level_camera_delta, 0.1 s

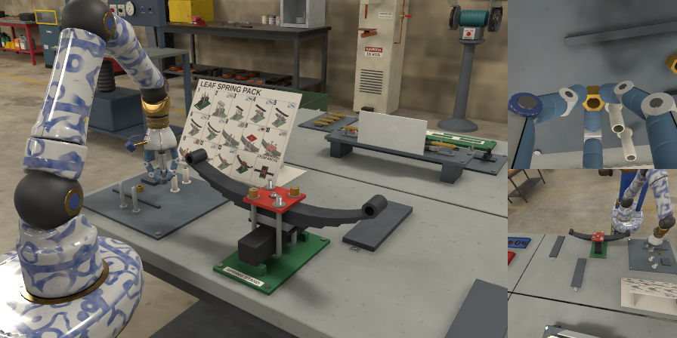R -258 503 1189, 0 100 0, -25 0 97, 13, tips 0 -14 146, 14 7 146, -12 8 146. Base. Camera 1441, -1 38 93, 100 2 0

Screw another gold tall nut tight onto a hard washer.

R506447495499485501487t500514492i480488488m519489488
